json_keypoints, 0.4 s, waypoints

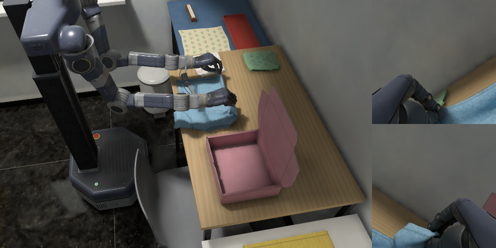R 666 -293 951, 70 5 -72, 72 0 70, 0, tips 15 38 125, 24 50 125, 7 51 127, -10 43 56, -22 42 51. L 665 -58 921, 69 -5 -72, -72 0 -70, 0, tips 13 -48 122, 22 -41 122, 6 -53 127, -10 -43 56, -22 -42 51. Base. Camera 318 -1222 1996, 10 62 -78, 99 -17 -1
{"right": {"points": [582.2, -299.1, 1036.4, 658.6, -292.9, 943.6, 673.0, -292.9, 957.6], "thumb": [14.8, 38.2, 125.3], "index": [23.7, 49.9, 124.9], "middle": [6.8, 50.8, 127.2], "ring": [-9.8, 42.9, 55.8], "little": [-22.0, 41.7, 51.0]}, "left": {"points": [581.6, -51.3, 1007.4, 657.8, -57.8, 914.3, 672.1, -57.9, 928.2], "thumb": [13.0, -48.1, 122.3], "index": [22.0, -41.4, 122.4], "middle": [6.1, -53.1, 127.1], "ring": [-10.1, -43.1, 55.9], "little": [-21.7, -41.7, 51.0]}, "base": [0.0, 0.0, 0.000]}

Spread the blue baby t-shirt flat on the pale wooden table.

{"right": {"points": [550.2, -299.1, 1024.8, 626.4, -292.6, 931.7, 641.1, -292.6, 946.0], "thumb": [20.9, 84.0, 97.8], "index": [17.6, 30.6, 114.2], "middle": [2.8, 26.5, 110.3], "ring": [-10.7, 42.5, 55.9], "little": [-21.6, 41.7, 51.1]}, "left": {"points": [563.6, -50.0, 1002.0, 639.7, -56.5, 908.9, 654.4, -56.5, 923.1], "thumb": [21.0, -82.6, 99.5], "index": [15.4, -27.5, 113.4], "middle": [3.8, -29.1, 111.3], "ring": [-10.2, -43.3, 55.7], "little": [-21.3, -41.6, 51.0]}, "base": [-0.2, 0.0, 0.000]}
